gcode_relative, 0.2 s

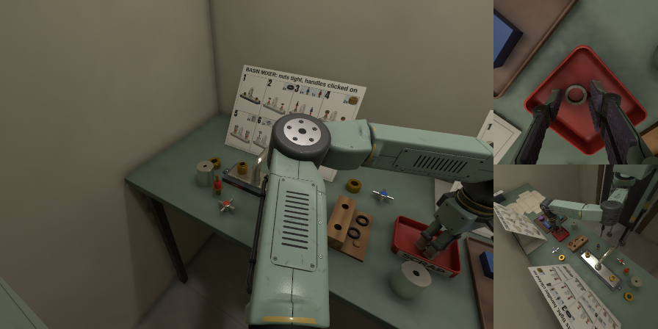R 716 -182 26, 0 0 -100, -71 70 0, 39. Base. Head 31 40. Camera 229 44 523, 66 40 -64, 52 -86 0

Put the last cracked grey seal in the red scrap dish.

G91 G1 X0.0 Y-0.1 Z15.1
